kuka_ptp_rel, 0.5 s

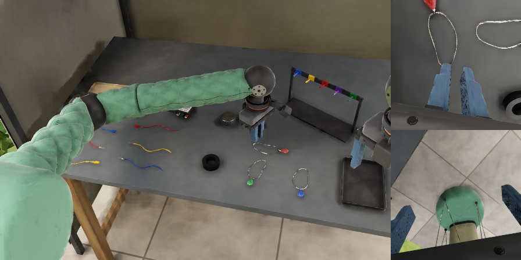R joints 104 41 -86 113 104 -98 73, 681 -109 354, 0 0 -100, 0 -100 0, 110. L joints 56 50 -54 101 70 -101 -39, 787 330 64, -1 0 -100, -99 -15 1, 14. Torso joints 635. Camera 164 -309 965, 38 61 -70, 80 -60 -8

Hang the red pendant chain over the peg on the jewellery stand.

L: PTP_REL {A1 -0.08, A2 -0.21, A3 -0.20, A4 -0.25, A5 -0.39, A6 0.39, A7 -0.58}
